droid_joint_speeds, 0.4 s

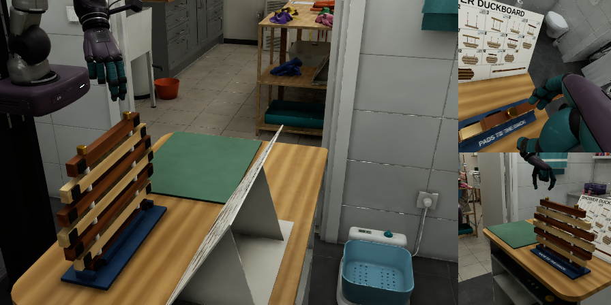R joints -8 12 -41 108 -8 28 26, 473 -251 347, 0 0 -100, 65 -76 0, 49, tips 15 15 125, 24 79 126, 6 79 126, -10 40 66, -22 40 59. Torso joints 752. Base. Camera 1011 -1160 689, -26 86 -44, 96 28 0

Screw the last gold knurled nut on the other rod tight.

[-0.05, -0.76, -0.04, 0.32, -0.66, 0.30, 0.22, 0.37, 0.000, 0.000, 0.000, 0.000, 0.000, 0.000, 0.000, 0.000, 0.000, 0.000, 0.000, 0.000, 0.002, -0.003, 0.002, 0.000, 0.000, 0.000, 0.000]
